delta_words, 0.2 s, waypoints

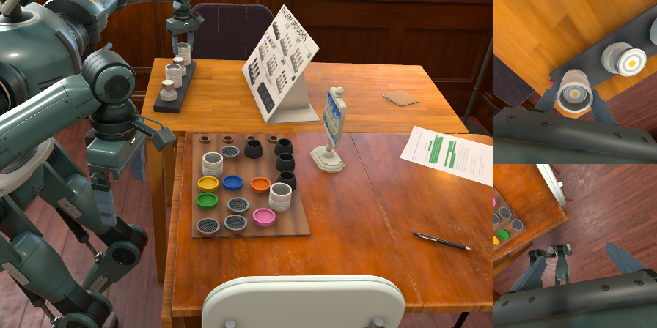R -172 518 628, 1 100 0, -20 0 -98, 110. L -203 752 1790, 0 100 1, -76 1 -65, 55. Base. Camera 838, 3 58 81, 100 -5 0

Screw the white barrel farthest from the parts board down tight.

R near 1 L up 2 tipaway 1 cw 29 close 3 B500500500
